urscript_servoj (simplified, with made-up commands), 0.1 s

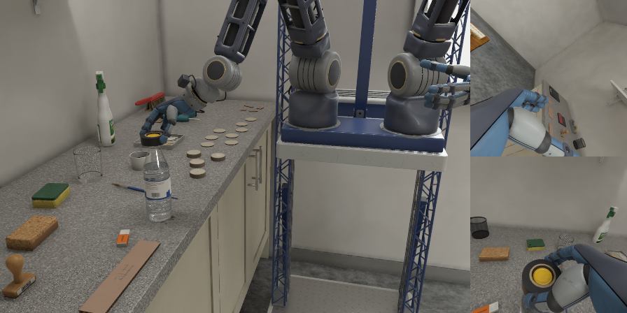R joints 21 25 -12 130 73 -34 22, 558 -470 1126, 52 -30 -80, -50 -87 0, 56, tips 13 9 104, 20 78 107, 6 76 105, -9 36 46. L joints 29 17 1 137 99 79 -43, 605 106 1296, 11 -99 13, -94 -6 34, 81, tips 13 10 103, 18 -89 104, 3 -89 105, -11 -90 102. Torso joints 691. Camera 1488 -25 1455, -90 -24 -35, -26 97 -1
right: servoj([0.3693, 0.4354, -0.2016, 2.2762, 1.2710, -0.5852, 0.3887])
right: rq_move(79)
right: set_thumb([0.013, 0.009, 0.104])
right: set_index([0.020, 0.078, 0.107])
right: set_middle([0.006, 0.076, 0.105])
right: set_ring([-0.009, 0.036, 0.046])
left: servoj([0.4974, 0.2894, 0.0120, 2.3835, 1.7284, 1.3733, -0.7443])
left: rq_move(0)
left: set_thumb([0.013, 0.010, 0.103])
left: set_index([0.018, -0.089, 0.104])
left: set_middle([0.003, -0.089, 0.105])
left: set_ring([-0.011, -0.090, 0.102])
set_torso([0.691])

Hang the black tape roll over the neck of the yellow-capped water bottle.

right: servoj([0.3778, 0.4735, -0.1926, 2.2795, 1.2156, -0.5979, 0.4594])
right: rq_move(127)
right: set_thumb([0.013, 0.024, 0.102])
right: set_index([0.020, 0.077, 0.107])
right: set_middle([0.006, 0.063, 0.103])
right: set_ring([-0.008, 0.036, 0.046])
